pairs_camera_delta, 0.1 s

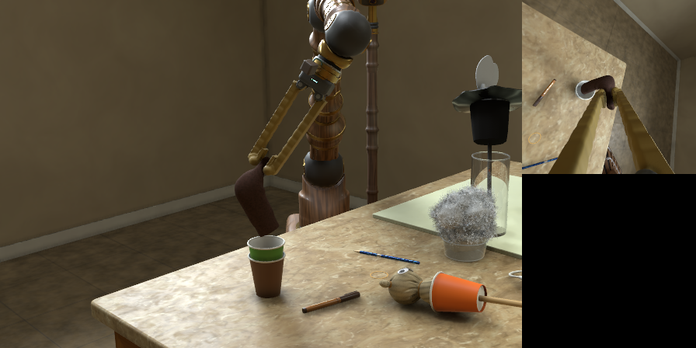R 9 -27 1547, -54 82 19, -80 -57 20, 15. Camera 669, -4 -96 -26

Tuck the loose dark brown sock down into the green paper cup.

position x=+0 y=+0 z=+0 rotation rx=-0.1 ry=-0.1 rz=+0.3 grip=-1
